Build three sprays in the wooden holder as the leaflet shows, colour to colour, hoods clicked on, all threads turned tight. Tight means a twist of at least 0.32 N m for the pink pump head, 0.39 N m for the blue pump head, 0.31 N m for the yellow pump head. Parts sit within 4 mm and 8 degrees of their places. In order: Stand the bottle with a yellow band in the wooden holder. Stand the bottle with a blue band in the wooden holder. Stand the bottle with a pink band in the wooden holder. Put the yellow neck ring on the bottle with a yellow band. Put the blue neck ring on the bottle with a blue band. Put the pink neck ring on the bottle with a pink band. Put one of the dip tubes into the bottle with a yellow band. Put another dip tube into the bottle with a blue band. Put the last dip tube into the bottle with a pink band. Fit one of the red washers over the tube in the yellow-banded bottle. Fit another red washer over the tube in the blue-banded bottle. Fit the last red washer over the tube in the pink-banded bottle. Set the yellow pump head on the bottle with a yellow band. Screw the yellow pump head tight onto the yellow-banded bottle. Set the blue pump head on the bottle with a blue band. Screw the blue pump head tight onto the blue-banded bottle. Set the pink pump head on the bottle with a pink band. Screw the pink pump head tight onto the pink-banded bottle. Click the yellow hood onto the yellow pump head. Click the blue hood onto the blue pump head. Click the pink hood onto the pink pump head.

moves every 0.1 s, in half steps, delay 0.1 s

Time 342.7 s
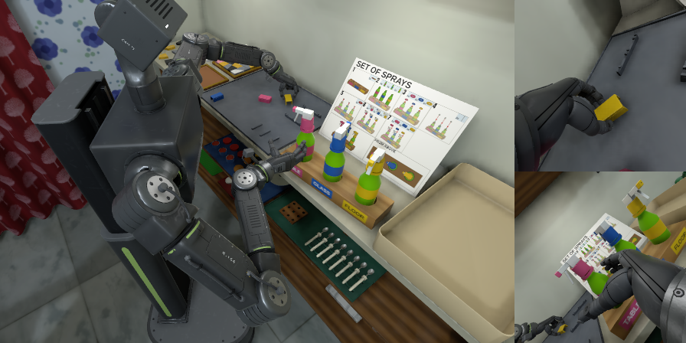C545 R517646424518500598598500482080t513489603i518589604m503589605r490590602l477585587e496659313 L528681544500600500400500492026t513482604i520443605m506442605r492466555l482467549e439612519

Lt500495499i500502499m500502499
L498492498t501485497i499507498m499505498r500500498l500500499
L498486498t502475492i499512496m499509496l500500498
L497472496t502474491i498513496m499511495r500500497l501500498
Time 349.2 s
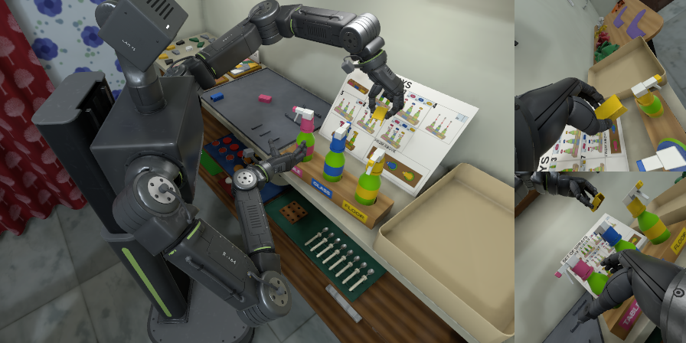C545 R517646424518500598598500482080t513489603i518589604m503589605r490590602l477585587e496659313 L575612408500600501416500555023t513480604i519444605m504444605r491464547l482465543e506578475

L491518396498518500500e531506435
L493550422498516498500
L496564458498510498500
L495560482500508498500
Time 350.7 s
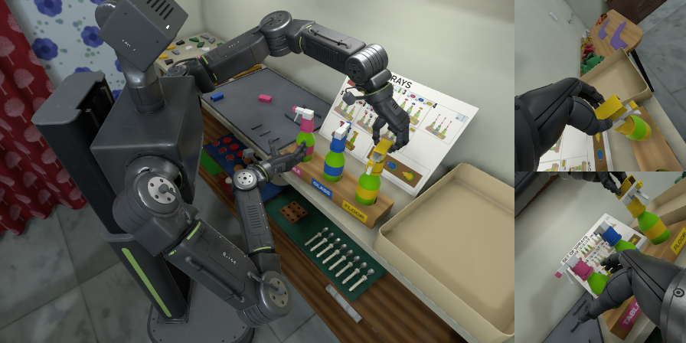C545 R517646424518500598598500482080t513489603i518589604m503589605r490590602l477585587e496659313 L574623392500600500423500564023t513480604i519444605m504444605r491464547l482465543e511582467

hold
hold
hold
hold
L492498501
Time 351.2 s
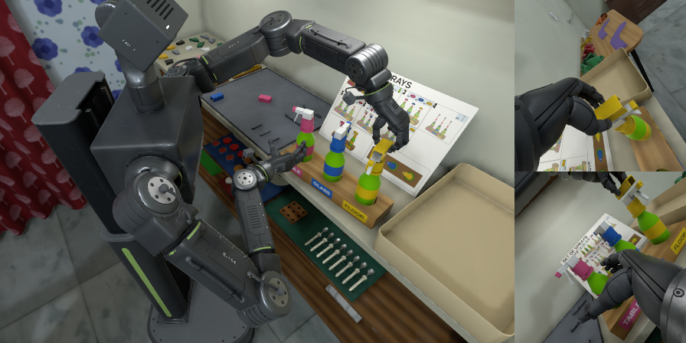C545 R517646424518500598598500482080t513489603i518589604m503589605r490590602l477585587e496659313 L574623392500600500423500564023t512479604i519444605m504444605r491464547l482465543e511582467

L488498502500502498500
L488498502
L492498501
hold
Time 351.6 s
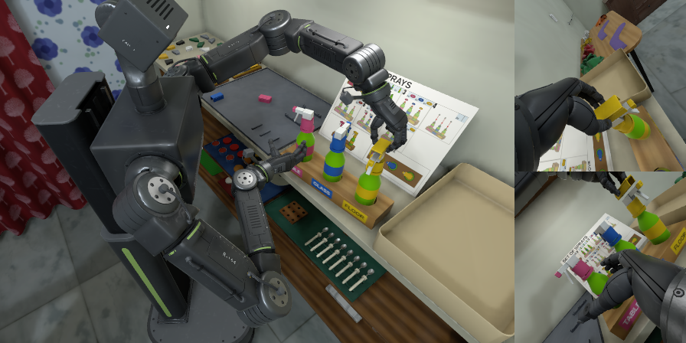C545 R517646424518500598598500482080t513489603i518589604m503589605r490590602l477585587e496659313 L573623392501600500424500565023t512479604i519444605m504444605r491464547l482465543e511582468

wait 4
L498500500
L498504498500498502500
L498512498
L496520499
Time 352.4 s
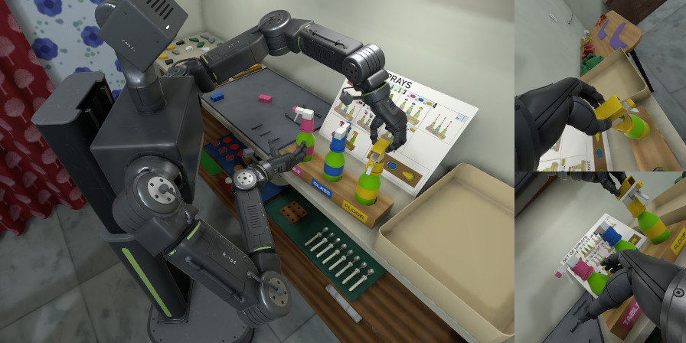C545 R517646424518500598598500482080t513489603i518589604m503589605r490590602l477585587e496659313 L573624392500600500423500564023t512479604i519444605m504444605r491464547l482465543e511582468

L496526501
L496528501
L498524500
L498518500
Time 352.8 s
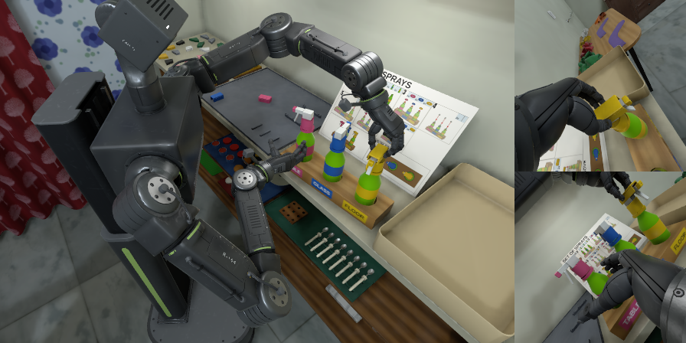C545 R517646424518500598598500482080t513489603i518589604m503589605r490590602l477585587e496659313 L573629392500600500423499564023t512479604i519444605m504444605r491464547l482465543e511585468

L498514500
L498516500
L498518500500500500500
L500520500
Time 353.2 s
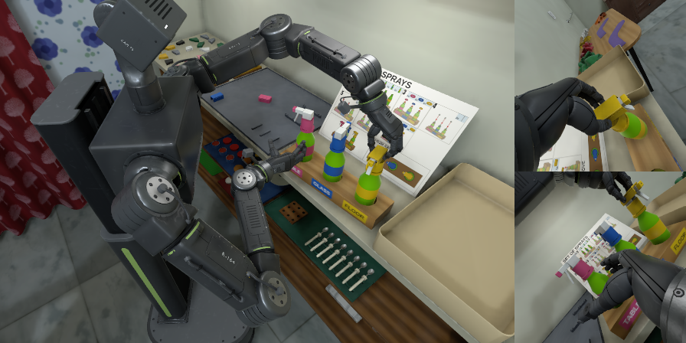C545 R517646424518500598598500482080t513489603i518589604m503589605r490590602l477585587e496659313 L573629392500600500423500564023t511480604i519444605m504444605r491464547l482465543e511585468

hold
L500516500t504474491
L498508500e500496498
L498498500
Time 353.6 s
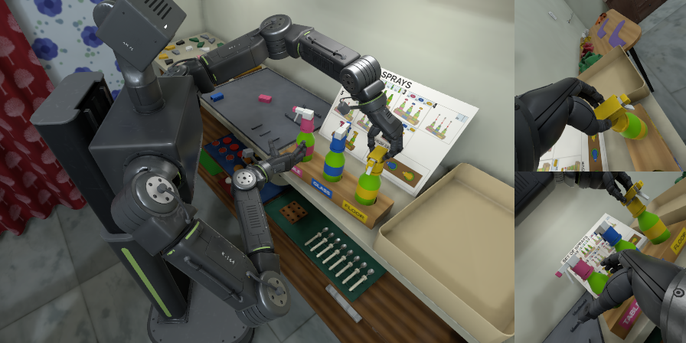C545 R517646424518500598598500482080t513489603i518589604m503589605r490590602l477585587e496659313 L573629392500600500423501564023t511480604i519445605m504444605r491464547l482465543e511585468

L498490500
L498486500
hold
L496490501
